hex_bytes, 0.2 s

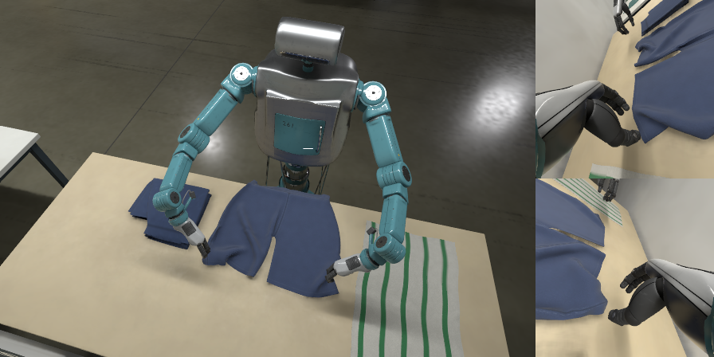R -237 1016 461, 3 100 -3, 65 -5 -75, 48, tips 15 15 124, 21 78 126, 4 78 125. L 250 1016 358, -3 100 0, 97 3 24, 44, tips 15 -17 124, 21 -76 125, 4 -77 125. Base. Camera 1951, 0 80 60, 100 -1 0

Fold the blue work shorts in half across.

7FF7F38E28008008008018008008008008008008008008007FF8058E78008008008AB800800800800800800800800800800800800
